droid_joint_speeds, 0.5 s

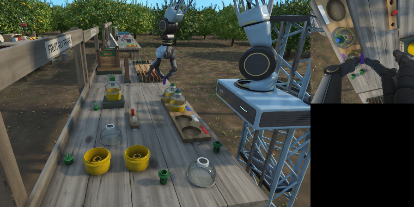R joints 38 16 -12 127 7 35 -39, 395 -368 212, 3 -1 -100, 96 -26 3, 11, tips 0 -19 176, 30 95 176, 0 15 178, -30 101 174. Torso joints 544. Base. Camera 570 778 518, -10 -92 -39, -99 10 1

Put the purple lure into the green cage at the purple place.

[0.28, 0.03, -0.04, -0.02, 0.08, -0.04, -0.37, 1.00, 0.000, 0.000, 0.000, 0.000, 0.000, 0.000, 0.000, 0.000, 0.000, 0.000, -0.007, 0.004, 0.000, 0.000, 0.000, 0.000]
